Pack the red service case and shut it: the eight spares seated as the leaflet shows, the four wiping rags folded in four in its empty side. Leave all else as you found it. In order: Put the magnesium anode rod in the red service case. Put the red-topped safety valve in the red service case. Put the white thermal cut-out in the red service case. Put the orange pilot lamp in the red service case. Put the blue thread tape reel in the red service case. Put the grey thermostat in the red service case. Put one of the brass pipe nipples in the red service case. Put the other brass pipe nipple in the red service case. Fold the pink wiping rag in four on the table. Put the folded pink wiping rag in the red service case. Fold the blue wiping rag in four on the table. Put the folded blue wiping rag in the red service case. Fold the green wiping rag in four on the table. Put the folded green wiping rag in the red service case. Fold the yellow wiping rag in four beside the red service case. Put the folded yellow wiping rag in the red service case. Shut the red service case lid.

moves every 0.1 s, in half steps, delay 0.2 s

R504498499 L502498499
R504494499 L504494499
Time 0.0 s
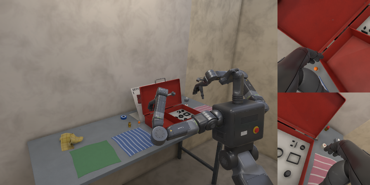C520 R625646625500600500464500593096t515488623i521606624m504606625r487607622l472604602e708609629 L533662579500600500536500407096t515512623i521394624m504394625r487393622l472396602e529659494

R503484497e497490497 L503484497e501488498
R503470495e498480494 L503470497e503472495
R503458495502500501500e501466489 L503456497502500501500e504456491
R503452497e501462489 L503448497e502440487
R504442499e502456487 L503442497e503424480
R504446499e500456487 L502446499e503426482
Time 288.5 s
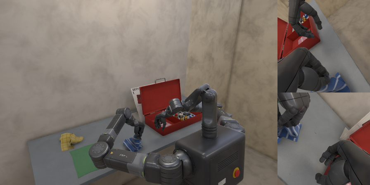C520 R535672539500600500427500569027t515526624i521567626m504567625r487568622l472569609e627640547 L499676520500600500422500438000t512464625i517451625m504450626r487453622l473451609e455647437

R470502482500480500500 L458466469500476500500
R470504482500482500500 L455472467500476500500
R469504480500484500500 L455482467500476500500
R470506482500486500500 L452490464500476500500
R470506482500486500500 L452496464500476500500
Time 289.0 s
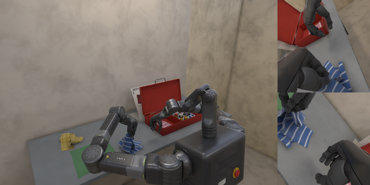C520 R528673535500600500417500556027t515526624i521567626m504567625r487568622l472569609e622642547 L489669513500600500434501425000t512464625i517451625m504450626r487453622l473451609e451644425

R470506482500488500500 L451498462500476500500e490492445
R471506479500488500500 L454498463500476500500
R471506479501488502500 L452498464500476500500
R471506479501488502500e472498496 L451496462499474502500
R472506481501488502500 L452498464499476502500
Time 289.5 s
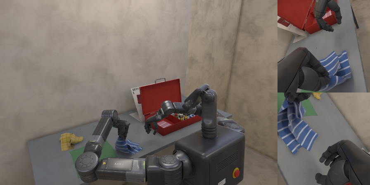C520 R520675530501600500411501545027t515526624i521567626m504567625r487568622l472569609e614643547 L476668503501600501453501412000t512464625i517451625m504450626r487453622l473451609e448642412

R477504486500490500500 L464496471500480500500
R485502490 L475498480500486500500
R493500496500498500500 L488498489
hold
hold
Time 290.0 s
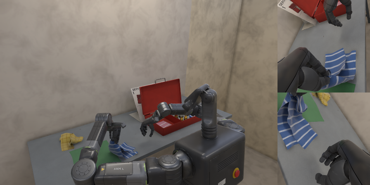C520 R513677526501600500408501538027t515526624i521567626m504567625r487568622l472569609e609643546 L466668496500600500468500405000t512464625i517451625m504451626r487453622l473451609e448642401

hold
hold
hold
L502496501
L503496503
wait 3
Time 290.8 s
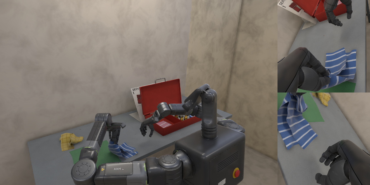C520 R513677526501600500407500538027t515526624i521567626m504567625r487568622l472569609e608643546 L466668496500600500468500405000t512464625i517451625m504451626r487453622l473451609e448642400

R495502489500504500500i500501500m500501500r500501500l500501500
R483508478500510500500 L504498499
R471514465500518500500
R463518459501522502500
R462518455501524502500
R461518453501524502500
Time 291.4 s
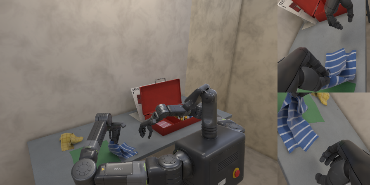C520 R510678523501600500410501544028t515526624i521568626m504568625r487569622l472570609e603644545 L466668496500600500468500405000t512464625i517451625m504451626r487453622l473451609e448642400

R462518455500524500500
R462520455500524500500
R463522459500522500500e436504467
R464528461501520502500e440506465
R470536467501516502500
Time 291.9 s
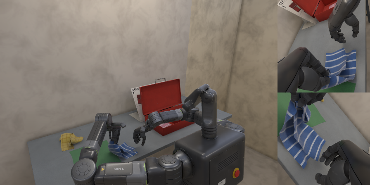C520 R500684512500600500421500561028t515526624i521568626m504568625r487569622l472570609e586646538 L466668496500600500468500405000t512464625i517451625m504451626r487453622l473451609e448642401

R478542475500512500500
R488538487
R496530495
R502516499
hold
